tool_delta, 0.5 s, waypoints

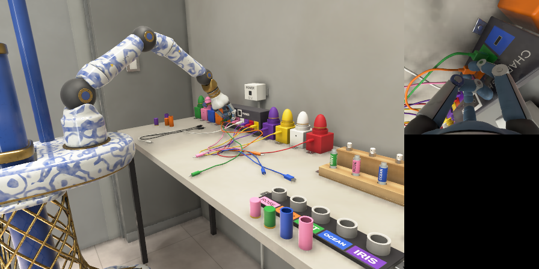R 118 308 1392, 46 87 19, 78 -49 38, 21, tips 0 28 103, 12 -5 141, -14 -2 143. Base. Camera 360, -2 26 97, 100 7 0

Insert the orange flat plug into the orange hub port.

R499502501494500500485t500500500i479505491m522501490 B500500500
